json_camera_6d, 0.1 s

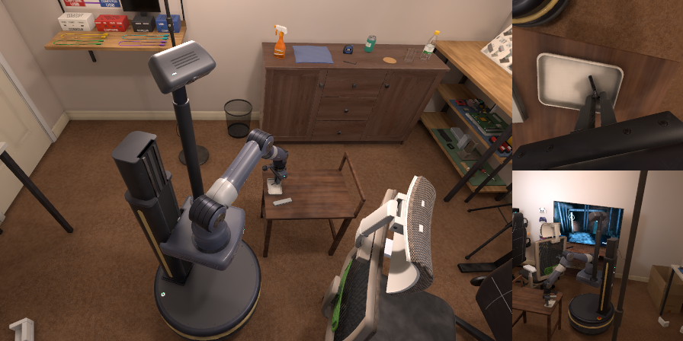R 124 65 1660, -3 67 74, -51 -65 56, 11. Base. Camera 1783, 4 -67 -74
{"arm": {"position": [0.124, 0.065, 1.660], "rotation": [-0.861, 0.359, -0.361, -0.508, -0.650, 0.565], "gripper": 0.011}, "base": [0.000, 0.000, 0.000]}

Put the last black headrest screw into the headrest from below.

{"arm": {"position": [0.127, 0.041, 1.631], "rotation": [-0.865, 0.359, -0.351, -0.501, -0.655, 0.566], "gripper": 0.000}, "base": [0.000, 0.000, 0.000]}
